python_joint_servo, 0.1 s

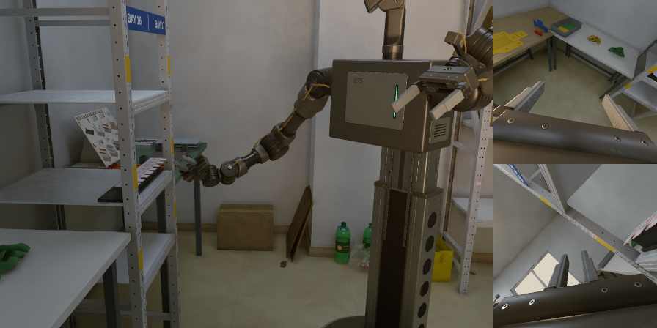R joints -6 43 -3 76 20 53 -77, 520 -537 995, 82 31 49, 57 -55 -61, 24. L joints 1 121 17 142 -35 -9 -40, 466 328 1264, 77 -28 -58, -34 -94 0, 110. Torso joints 787. Base. Camera 1327 806 1380, -62 -74 -25, -77 64 0
right.servo_j([-0.110, 0.757, -0.047, 1.318, 0.346, 0.920, -1.344])
right.gripper.move(0.024)
left.servo_j([0.019, 2.116, 0.304, 2.484, -0.617, -0.151, -0.690])
left.gripper.move(0.110)
torso.move(0.787)
base.move(0.000, 0.000, 0.000)

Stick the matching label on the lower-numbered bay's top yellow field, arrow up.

right.servo_j([-0.141, 0.687, 0.023, 1.350, 0.377, 0.793, -1.299])
